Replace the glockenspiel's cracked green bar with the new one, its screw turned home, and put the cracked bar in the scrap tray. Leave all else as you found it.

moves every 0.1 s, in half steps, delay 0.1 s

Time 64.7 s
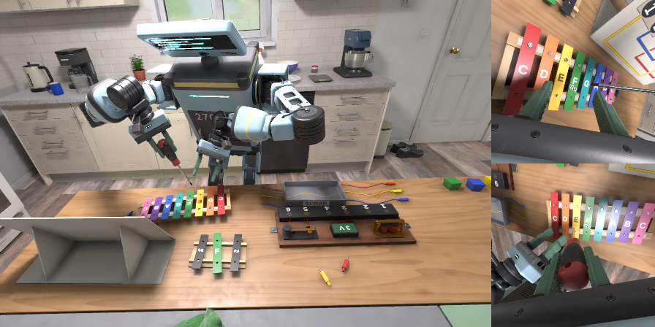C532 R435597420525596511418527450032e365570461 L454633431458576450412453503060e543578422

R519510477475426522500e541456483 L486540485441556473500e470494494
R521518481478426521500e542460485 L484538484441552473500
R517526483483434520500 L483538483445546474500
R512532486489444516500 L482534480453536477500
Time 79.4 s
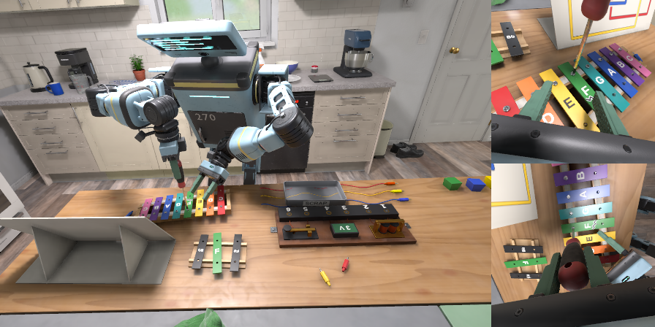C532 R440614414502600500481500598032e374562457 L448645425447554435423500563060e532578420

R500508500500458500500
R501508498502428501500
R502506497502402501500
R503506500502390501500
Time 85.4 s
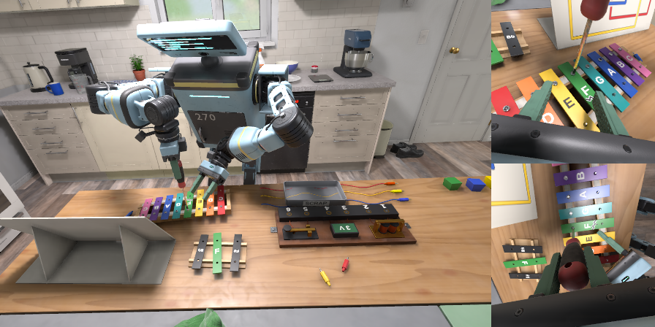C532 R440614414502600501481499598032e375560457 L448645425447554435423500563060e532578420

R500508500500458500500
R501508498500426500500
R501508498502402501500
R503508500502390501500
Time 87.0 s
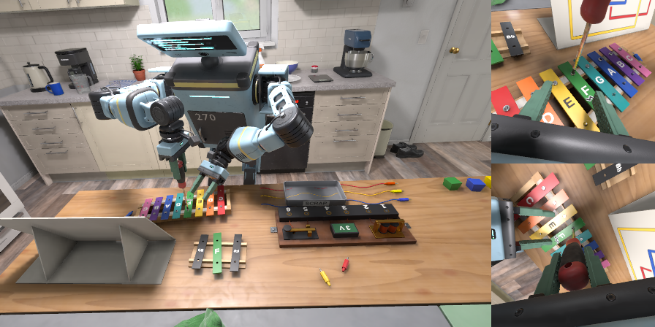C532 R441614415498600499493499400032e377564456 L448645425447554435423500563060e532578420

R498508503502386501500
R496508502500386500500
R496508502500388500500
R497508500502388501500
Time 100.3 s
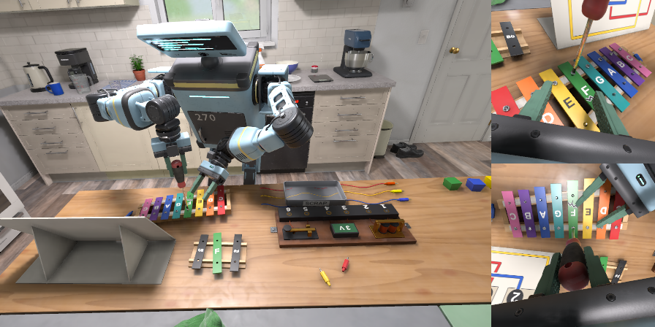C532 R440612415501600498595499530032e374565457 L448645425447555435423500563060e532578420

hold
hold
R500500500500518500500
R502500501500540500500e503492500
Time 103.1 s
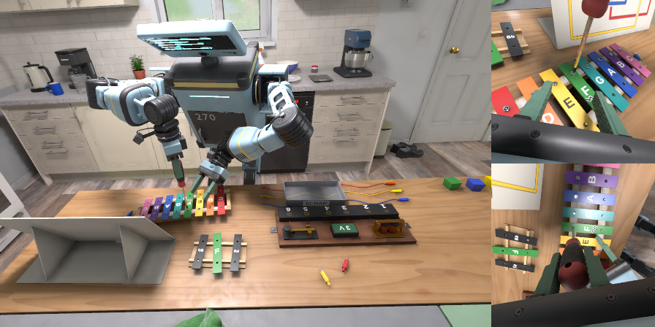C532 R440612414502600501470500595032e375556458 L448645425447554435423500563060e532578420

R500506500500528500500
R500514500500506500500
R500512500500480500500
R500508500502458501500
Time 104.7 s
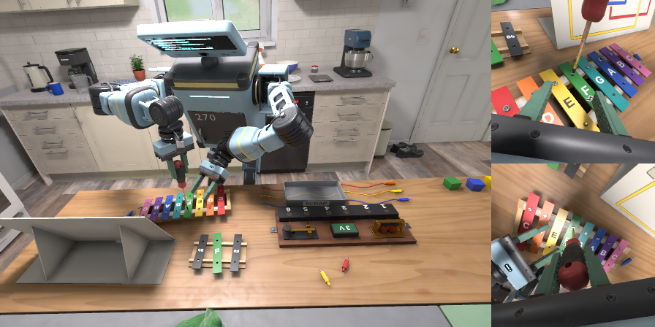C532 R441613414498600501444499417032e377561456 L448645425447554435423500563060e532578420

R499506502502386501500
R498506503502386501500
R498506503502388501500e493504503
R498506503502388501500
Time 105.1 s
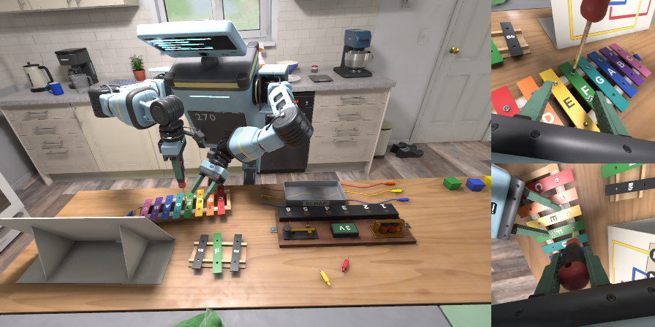C532 R441613415498600499523499403032e376562456 L448645425447554435423500563060e532578420

R498506503502386501500
R497506500502386501500
R497506500502388501500
R497506500500388500500
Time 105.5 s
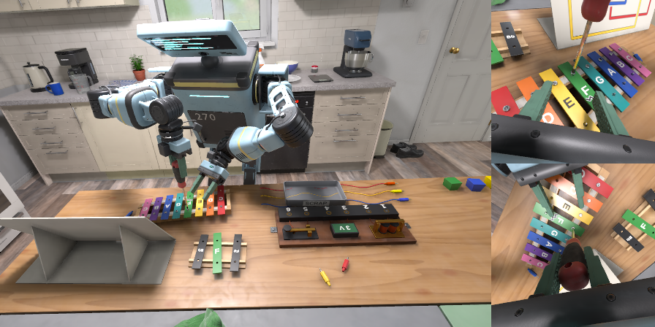C532 R441613415499600498587500451032e375564457 L448645425447554435423500563060e532578420

R497506500500386500500
R496506499502392501500e493504503
R498506499502414501500
R498504499500442500500
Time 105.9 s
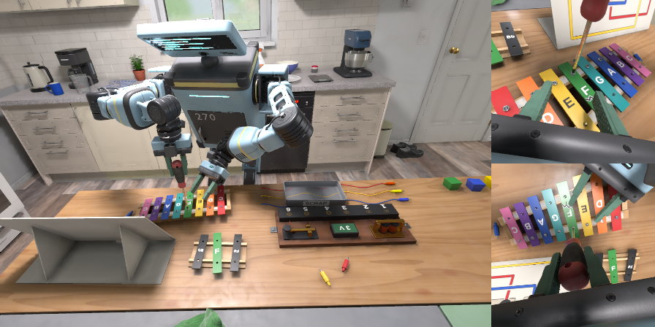C532 R440613415501600498597500524032e374565457 L448645425447554435423500563060e532578420

R500496500500476500500
R500486500500504500500
R500484500500510500500
hold
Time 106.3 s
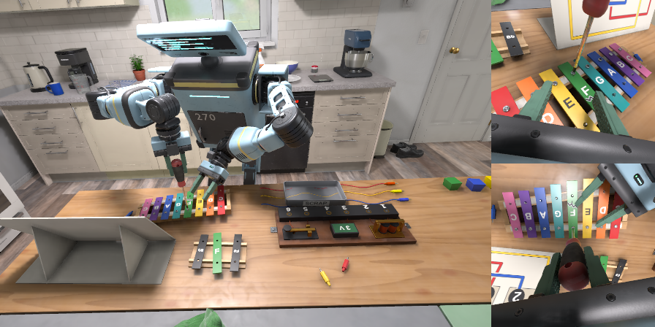C532 R440611415501600498596500530032e374564457 L448645425447554435423500563060e532578420

R500498500500502500500
R500500500
hold
hold
R500496500
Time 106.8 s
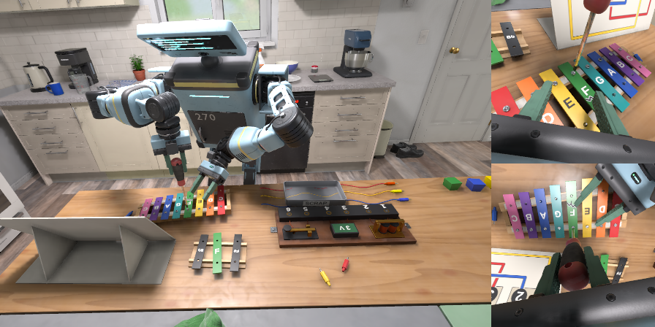C532 R440611415501600498596500529032e374564457 L448645425447554435423500563060e532578420

R500488500
R499474502500502500500 L498500499502498501500
R495460504498508499500 L496498495503496500500
R486446510495522497500 L492496490504492498500
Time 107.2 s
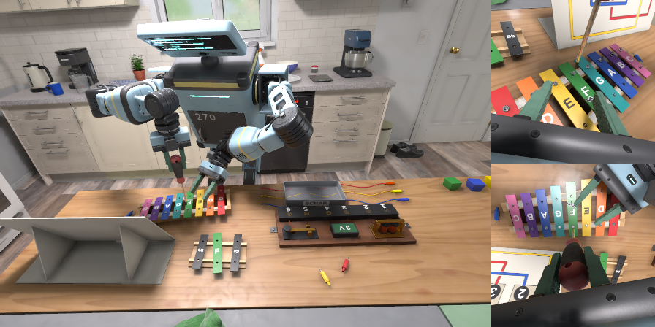C532 R440607415501600498596500527032e374562457 L448645425447555435422500563060e532578420

R477440516495538494500 L489494485508488496460
R466446520494554488500 L487494481512482494500
R460456526493568483500 L484494477515478493500
R454466531492576480500e425484548 L484494477515476493500
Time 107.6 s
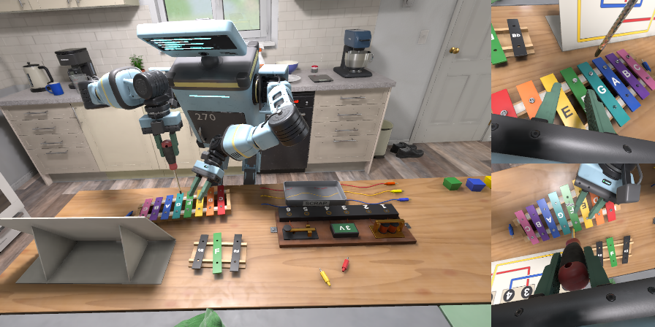C532 R434596419506600492600494495032e368557461 L446644421457561434416499554028e528576420

R450472533493578478500 L484494477515474493500
R447480534494578477500 L484496477516474492500
R445488533497578473500 L483500479517474493500
R445494533498576472500 L487504481515478493500
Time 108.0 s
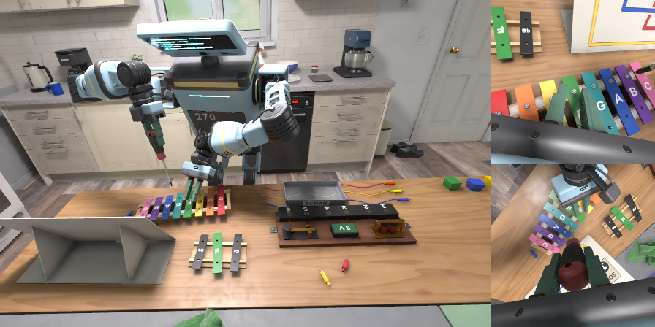C532 R423590426514597480578477442032e352555472 L442643416473571435407499537020e522575420

R445498533501572471500 L489508485512482494500
R445500533502572470500 L492508490507488497500
R444504531501572467500 L495506494504494498500
R444508531504570463500e442524589 L498504496
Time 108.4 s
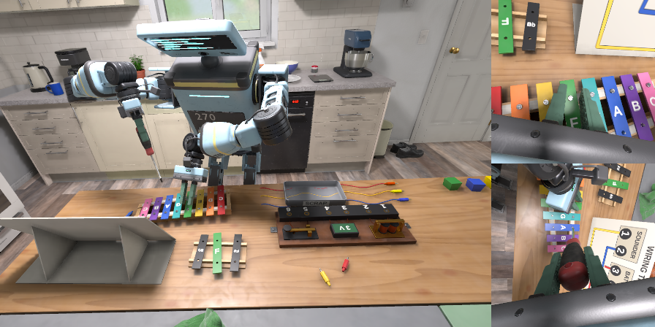C532 R411590433522593469529464412032e337559487 L440645413483576438403499525020e517576421

R443512533508568461500e447524597 L500502500500498500500
R444516534509568460500e453528602
R445516533509568460500e462528603
R447520531510566458500e470528606
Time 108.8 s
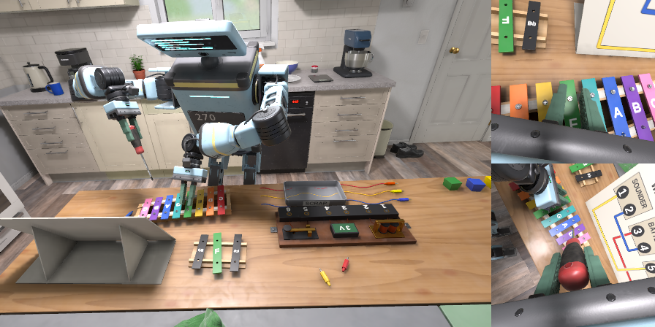C532 R397593441531586458464470412032e324566513 L440645413484577438403500524020e516576421

R448520529511562456500e477524609
R453522525510556458500e488518601 Le500494500
R459518520508548464500
R472514515506532475500
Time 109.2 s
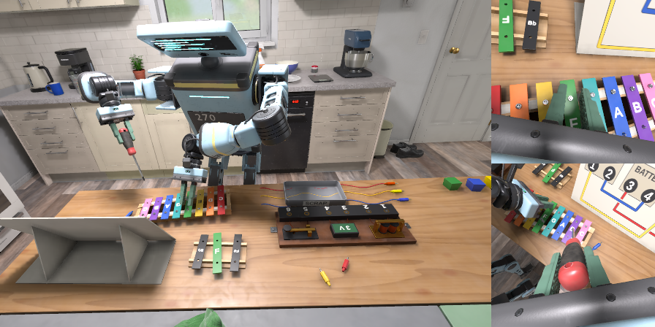C532 R387597446536578449425492434032e321570535 L440645413484576437403500524020e516575421

R483510510506518485500 L500504500
R492502504503508492500
hold
hold
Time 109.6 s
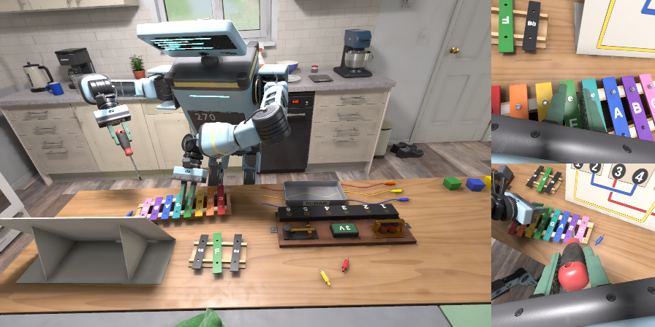C532 R384599448538577448419500441032e321571540 L440645413484577438403500524020e516576421

R500500500500500500500
hold
L500504500
L502510501
L502516501500502500500
L502520501
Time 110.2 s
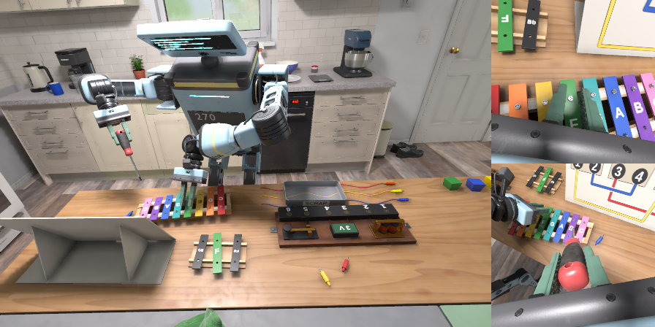C532 R384599448538577448419500441032e321571540 L440647413484577438403500524020e516576421

L500518500
L500514500
L500508500
L500504500
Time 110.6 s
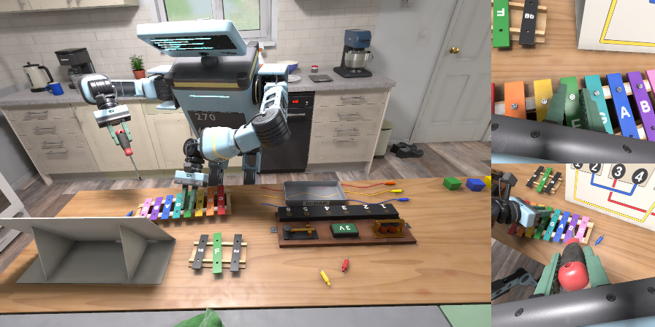C532 R384599448538577448419500441032e321571540 L440650413484577438403500525020e515579421

L500502500
hold
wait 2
L500500500500500500497
hold
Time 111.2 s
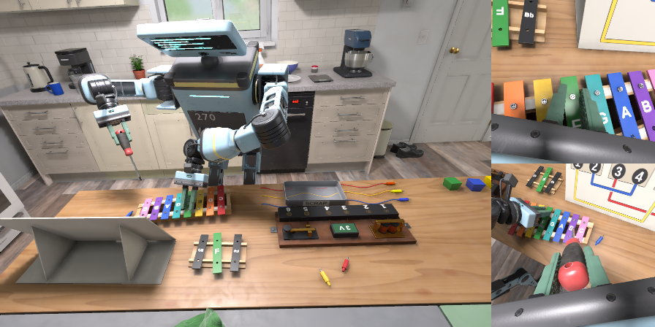C532 R384599448538577448419500441032e321571540 L440651413484577438403500525020e515579421

L500500500500500500497
hold
L500500500500500500497
hold
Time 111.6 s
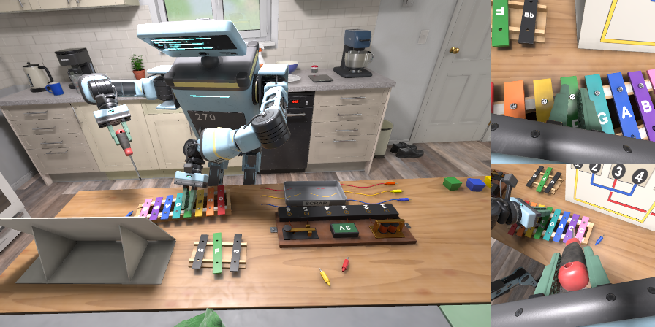C532 R384599448538577448419500441032e321571540 L440651413484577438403500525011e515579421

L500500500500500500497
hold
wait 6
L500498500
L500494500
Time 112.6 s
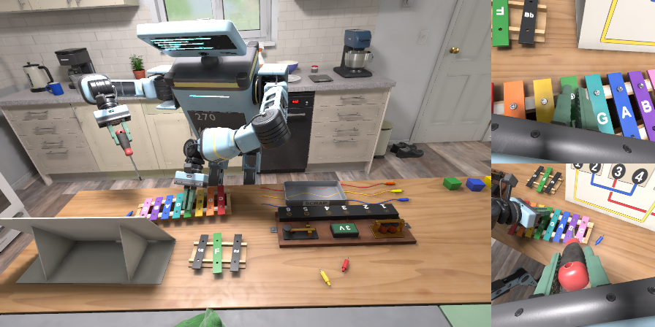C532 R384599448538577448419500441032e321571540 L440651413484577438403500525008e515579421

L500492500
L500490500
L500486500
L500486500
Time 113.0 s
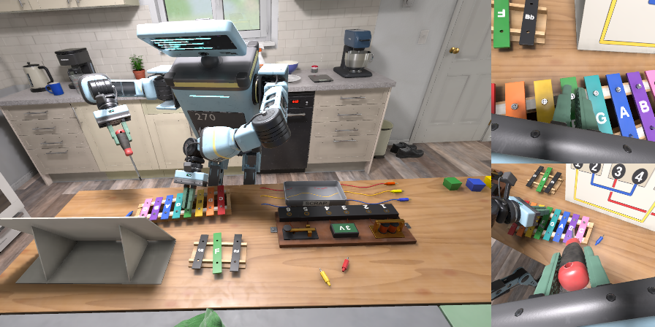C532 R384599448538577448419500441032e321571540 L440649413484577438403500525008e516577421

L500488500
hold
L500498500
hold
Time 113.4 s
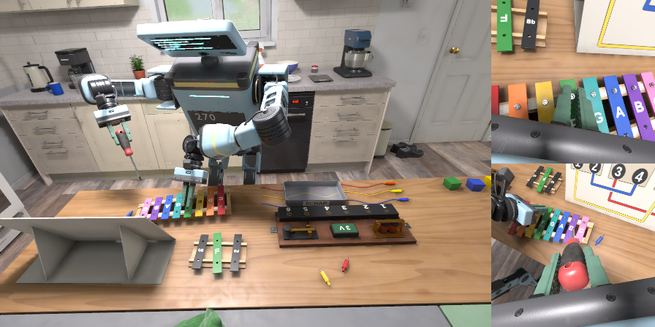C532 R384599448538577448419500441032e321571540 L440647413484577438403500525008e516576421

hold
L504490498
L510480492500498500500
L521468481500494500500
L533460470500490500500
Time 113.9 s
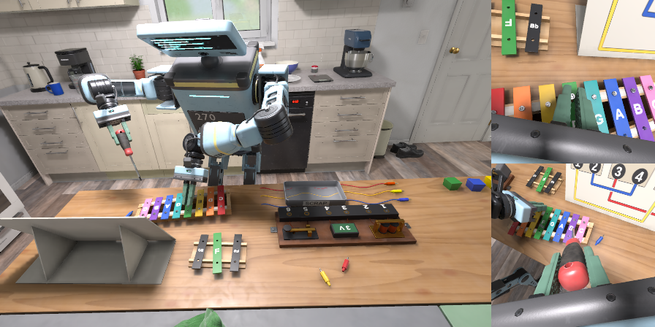C532 R384599448538577448419500441032e321571540 L442643411485577437403500523008e519574420

L548462456500488500500
L560470447500486500500
L566482441500484500500
L567492439500484500500e554486504
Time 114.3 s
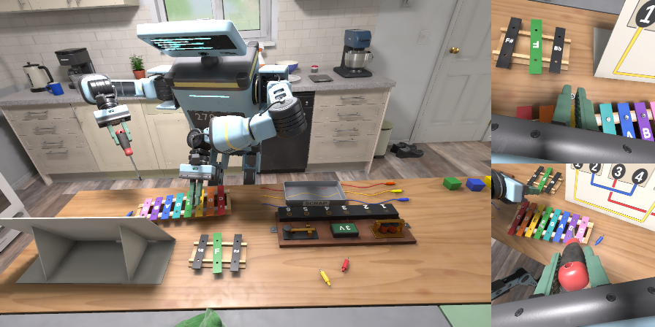C532 R384599448538577448419500441032e321571540 L454636400492577436401500513008e531569420

L567508439500484500500
R500500500 L565518443500486500500
L555528453500488500500
L542534464498490499500
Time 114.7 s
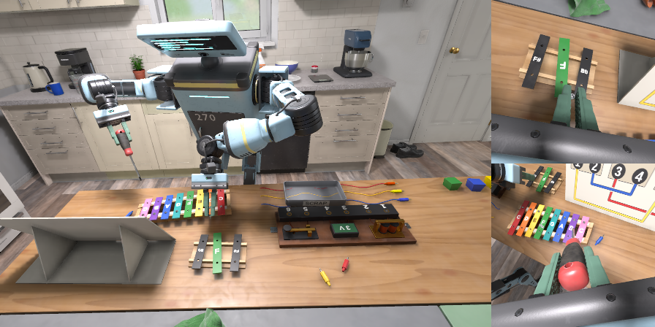C532 R384599448538577448419500441032e321571540 L467638389498577436400499503008e539569421

L525530478500494497500
L511520488500496500500
L503510495
hold
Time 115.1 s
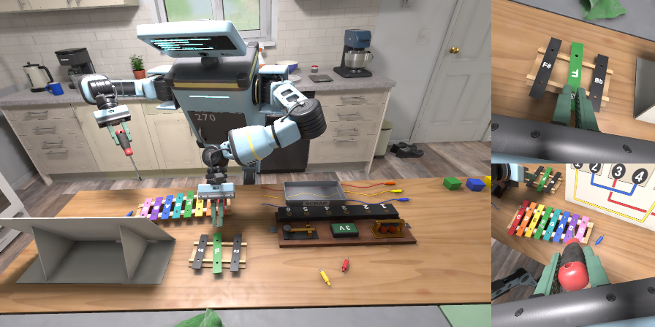C532 R384599448538577448419500441032e321571540 L472644385501577436400500499008e543573421

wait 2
L498502499
L496508495
L495516489
L493520485
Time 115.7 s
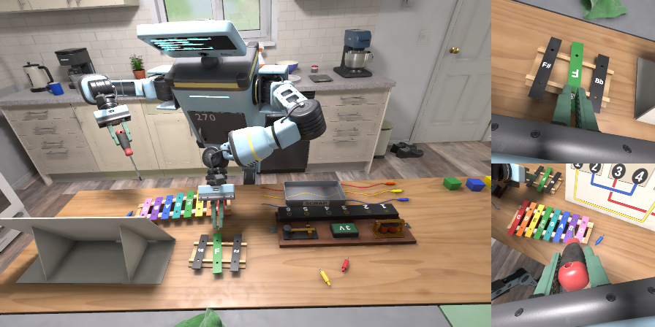C532 R384599448538577448419500441032e321571540 L471645384501577436400500499008e542574421

L493524485
L495526489
L497522493
L498512496
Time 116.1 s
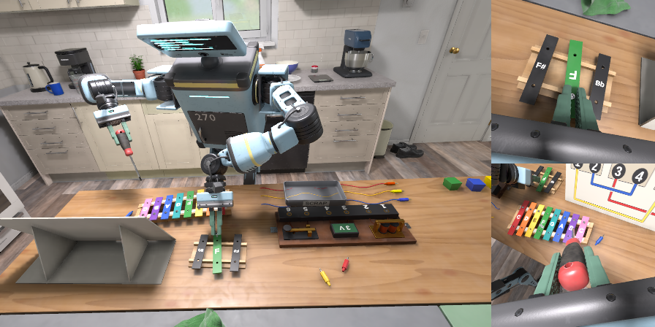C532 R384599448538577448419500441032e321571540 L470650381501577436400500499008e540577421

L498506499
L500502500
hold
hold
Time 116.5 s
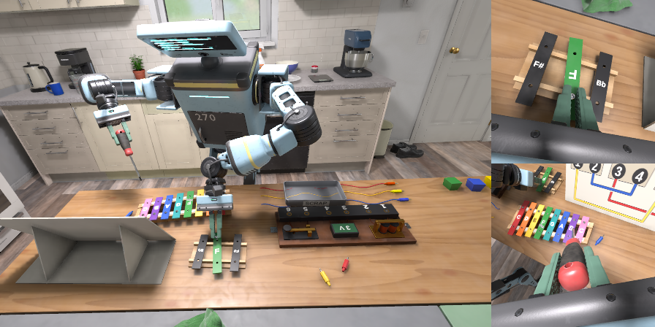C532 R384599448538577448419500441032e321571540 L470652381501577436400500499008e539578421

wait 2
L500502500
L500504500
L500506500
L500508500
L500510500
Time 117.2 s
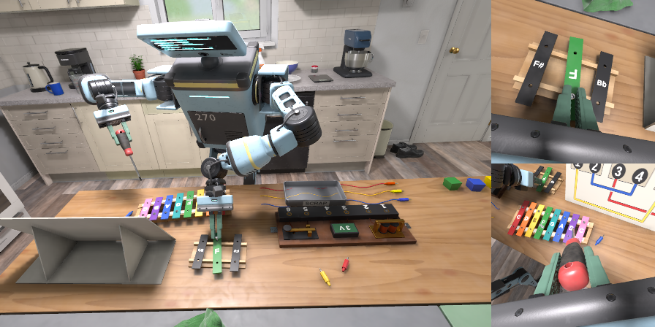C532 R384599448538577448419500441032e321571540 L470653381501577436400500499008e539578421

L500510500
L500508500
hold
L500502500
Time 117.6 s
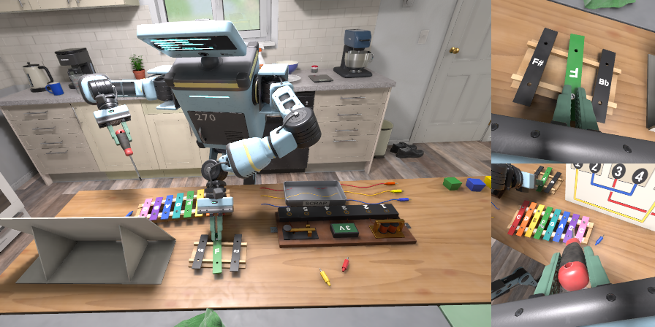C532 R384599448538577448419500441032e321571540 L470655381501577436400500499008e539580421

hold
hold
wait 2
L500500500501500498512
hold
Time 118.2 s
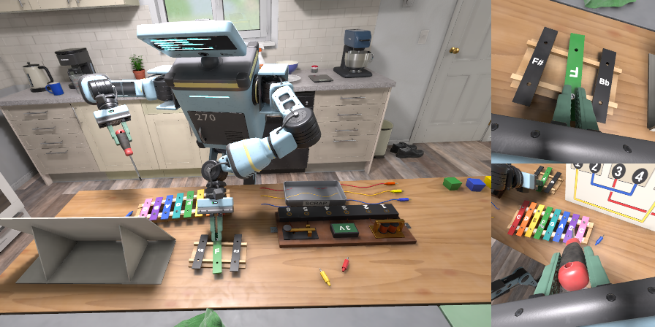C532 R384599448538577448419500441032e321571540 L470655381501577436400500499018e539580421

L500500500500500500500
hold
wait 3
L500498500
L500496500
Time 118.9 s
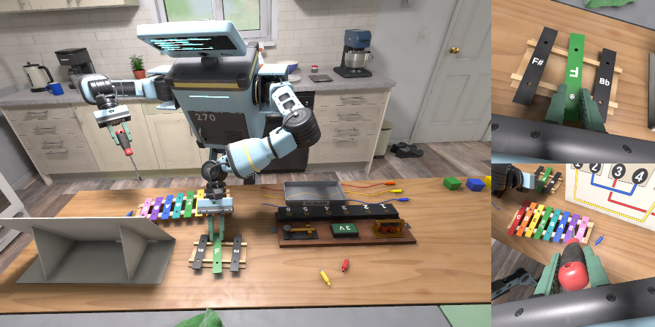C532 R384599448538577448419500441032e321571540 L470655381501577436400500499020e539580421

L500486500
L498472503500500500510e503478500
L491454513e498468499
L482440526500498500500e494464498
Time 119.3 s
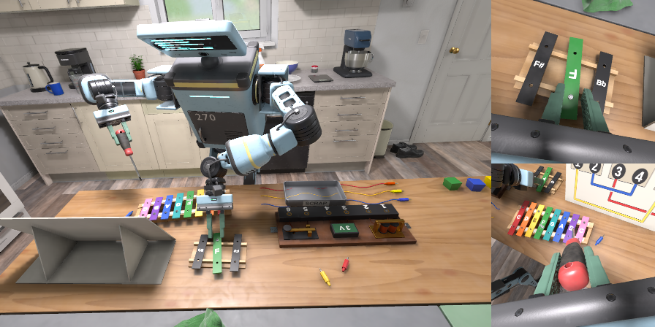C532 R384599448538577448419500441032e321571540 L469649382501577436400500499030e539575421

L470438543498496499500e478468497
L461444556498496499500e466474496
L453458567498496499500e449482496
L448472574498496499500
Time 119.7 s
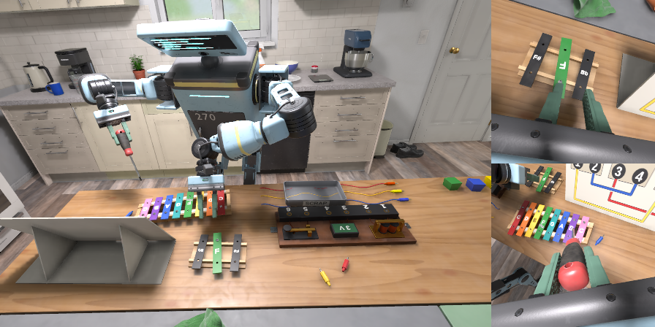C532 R384599448538577448419500441032e321571540 L463638391503576435400500496030e535571420

L443484577497494500500
L444494580
L444506580500496500500
L446516577498496499500
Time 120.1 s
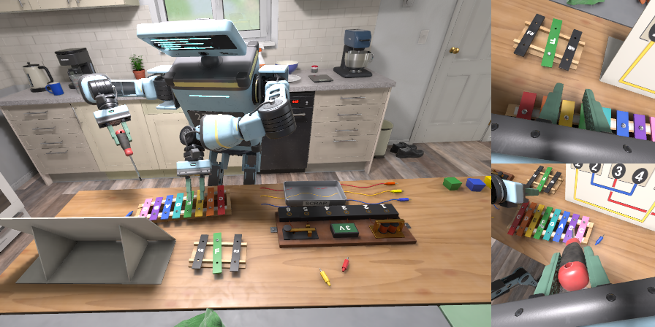C532 R384599448538577448419500441032e321571540 L449635410505575434400500493030e516572421

L452530569498496499500
L461540556500496500500
L474540538
L485532521
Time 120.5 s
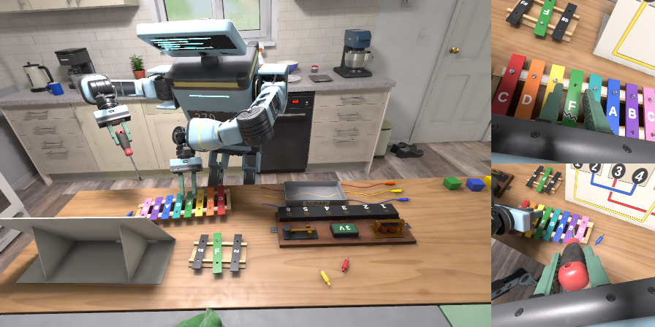C532 R384599448538577448419500441032e321571540 L441642422507575434400501490030e504577423

L494518508
hold
hold
L500506500
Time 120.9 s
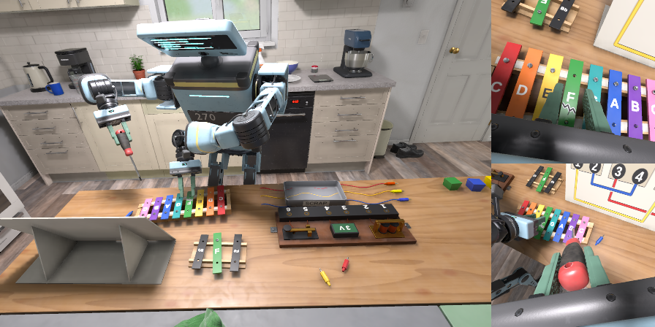C532 R384599448538577448419500441032e321571540 L440645424507575434400500490030e500580425

L500514500497498500500
L498522499e493506503
L498526499
L498524499
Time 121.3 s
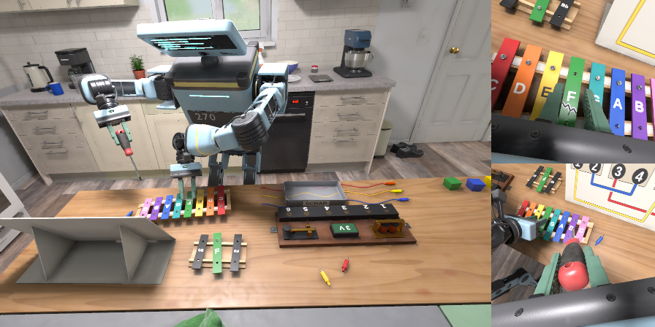C532 R384599448538577448419500441032e321571540 L439649424507574433401500489030e499582425

L500520500
L501512498
L500506500
L500502500
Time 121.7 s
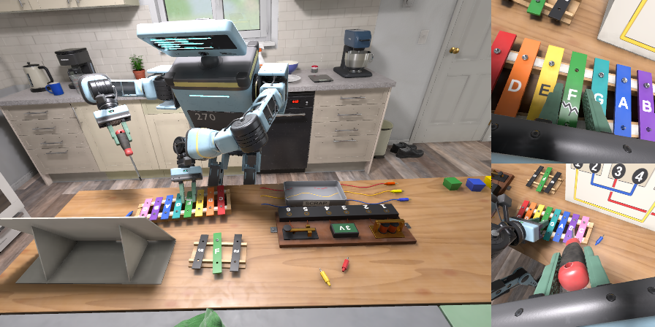C532 R384599448538577448419500441032e321571540 L439652424507574433401500489030e499584426

hold
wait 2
L500500500500500500497
hold
L500500500500500500497
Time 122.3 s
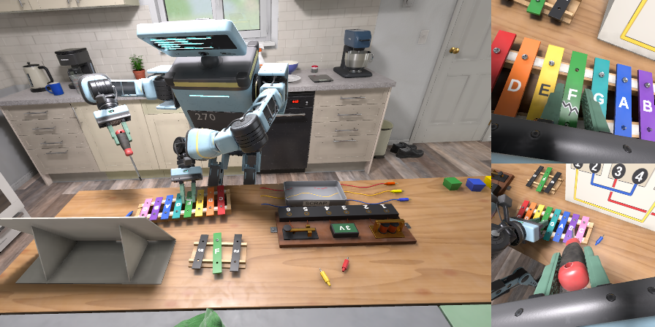C532 R384599448538577448419500441032e321571540 L439652424507574433401500489027e499584426

hold
L500500500500500500497
hold
L500500500500500500497
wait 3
L500498500
L500492500
L502484501
